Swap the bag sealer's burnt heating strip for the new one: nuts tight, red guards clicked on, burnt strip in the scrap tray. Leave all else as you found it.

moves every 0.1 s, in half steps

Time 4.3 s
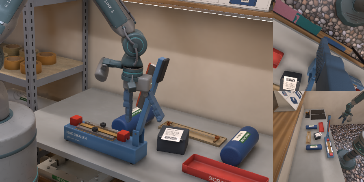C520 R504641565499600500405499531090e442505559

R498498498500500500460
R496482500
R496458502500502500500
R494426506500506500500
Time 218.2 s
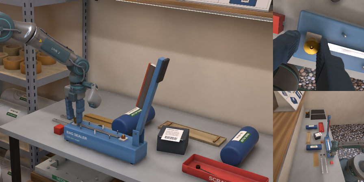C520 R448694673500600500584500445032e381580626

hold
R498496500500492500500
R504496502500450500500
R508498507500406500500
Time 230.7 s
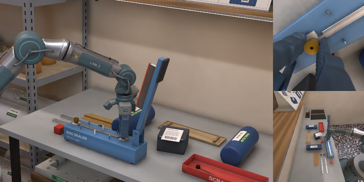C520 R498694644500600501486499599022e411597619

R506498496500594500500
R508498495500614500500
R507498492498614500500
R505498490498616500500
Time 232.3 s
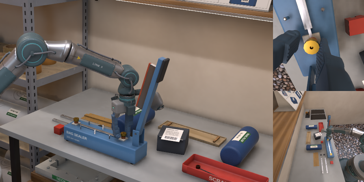C520 R501694643500600500584500554032e413598619

R491496513500386502500
R489496509502382500500
R484496505502382500500
R482496501500384500500
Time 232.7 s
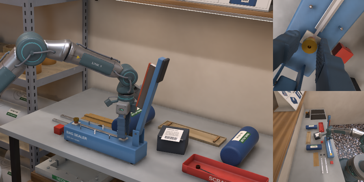C520 R499694645499600500516500599032e412598620

R482496499500384500500
R484496495500384500500
R485498491500384500500
R487498489500384502500
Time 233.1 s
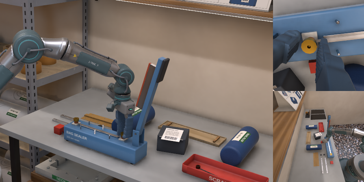C520 R496694645500600500436500577032e410595619

R489496487500384502500
R491496485500384500500
R493496483500384500500
R497498484500388500500
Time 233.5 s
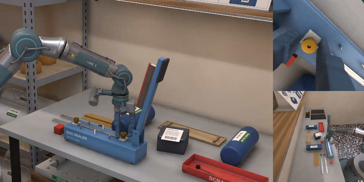C520 R494693642500600500400500502032e409594618

R501498490500414502500
R502498494498446500468
R502498496498474500500
hold
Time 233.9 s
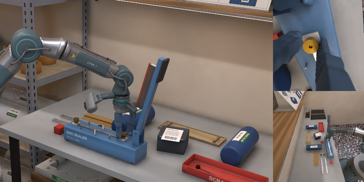C520 R495694641499600500409499458024e410595617

hold
R496496498500508500500
R496496502500544500500
R496496506500584498500
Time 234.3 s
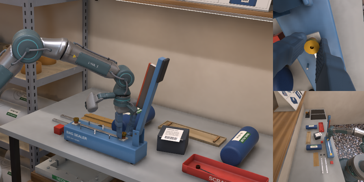C520 R495694641499600500405499468022e410595618

R495496510500606498500
R497496510500610500500
R499496508502610500500
R501496508502608498500
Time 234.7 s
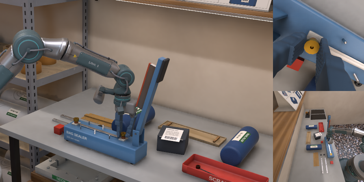C520 R496694643499600500410499543022e410596619

R504496506500608498500
R506496506500610498500
R506496504500610498500
R508496505504610498500
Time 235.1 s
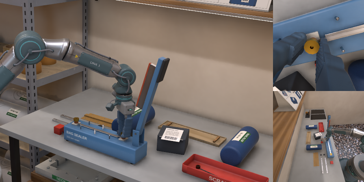C520 R497694644499600499467501594022e412597619

R506496500502610498500
R506496498502610498500
R506496496502608498500
R506496494500608498500
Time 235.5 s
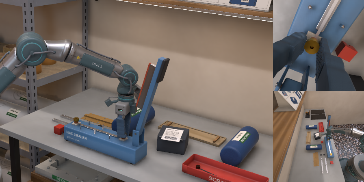C520 R500694644499600500543500590022e413598619

R505496492500608498500
R503496492500602498500
R500496494500564498500
R498496498500524498500
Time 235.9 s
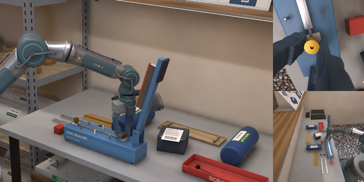C520 R501694643499600500590501544022e414599619

hold
hold
R498496500500500500510
hold
hold
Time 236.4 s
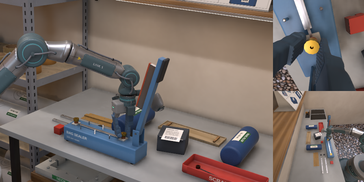C520 R501694643499600500591501542030e414599619

hold
R498496500500492500500
R498498506500454500500
R495498512500410500500
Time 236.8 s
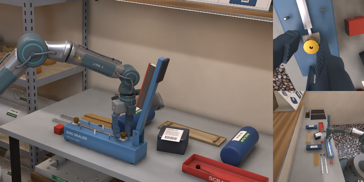C520 R501694643499600500584501554032e414599619

R491498511500386500500
R487496509500382500500
R484496505502384500500
R482496501502384500500
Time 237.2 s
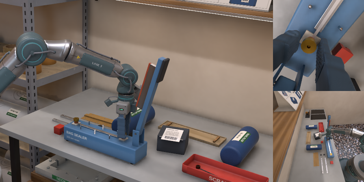C520 R499694646499600500516500599032e413598620

R482496497502384500500
R482496495500384500500
R485498491500384500500
R487498489500384500500
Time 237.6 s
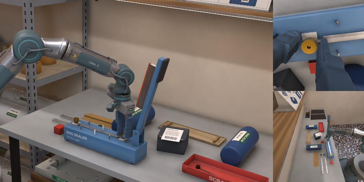C520 R496694645500600500436500577032e410596619

R489496487500384500500
R491496485500384500500
R493498483500384502500
R497498484498388502500
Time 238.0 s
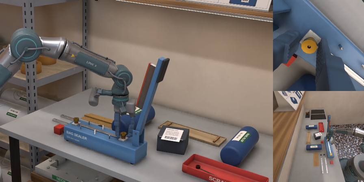C520 R494694642499600501400499502032e409594618

R501496490498414500500
R502496494500444500468
R502498496500474500500
hold
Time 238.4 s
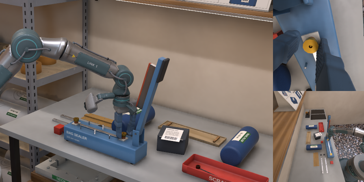C520 R495694640499600500409499458029e410595617

hold
hold
hold
R494496500500508500500
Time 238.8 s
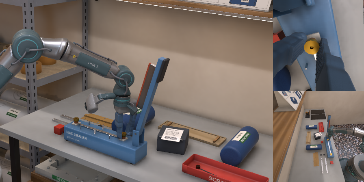C520 R496694641499600500409499458022e410595617

R494496504500544500500
R495496508500584500500
R495496510500604500500
R497496510500608500500
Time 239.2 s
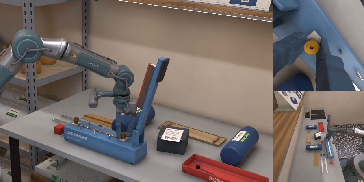C520 R495694642499600500400499506022e410595618

R499496510500608498500
R501496508502608498500
R503496508502608498500
R506496506502608498500
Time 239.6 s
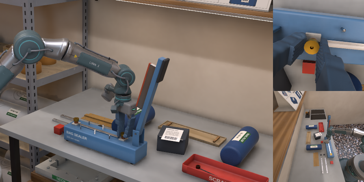C520 R496694644499600500434499575022e411596619

R506496504502608498500
R508496505504610498500
R508496501502608498500
R508496499502608498500
